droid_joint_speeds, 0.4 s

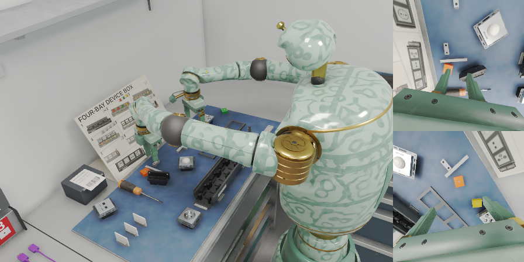R joints 90 19 -80 67 -140 115 -54, 601 -127 117, 0 -1 -100, 89 -46 1, 110. L joints 106 11 -118 50 139 -88 132, 639 137 105, 0 -1 -100, -95 31 0, 37. Torso joints 281. Base. Camera -88 896 904, 46 -69 -56, -86 -51 -8

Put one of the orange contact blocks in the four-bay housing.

[0.00, 0.00, 0.00, 0.00, 0.00, 0.00, 0.00, 0.00, 0.00, 0.00, 0.00, 0.01, 0.00, 0.00, 0.00, 0.67, 0.000, 0.067, 0.024, 0.002]
